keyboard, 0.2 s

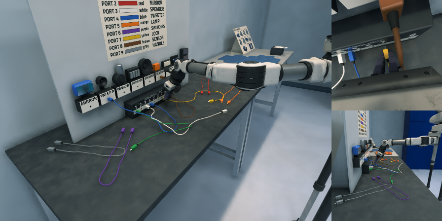R -11 450 1007, -37 88 29, 62 0 78, 12. Base. Camera 497, -2 47 88, 100 4 0

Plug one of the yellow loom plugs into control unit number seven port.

> a6 w5 x12
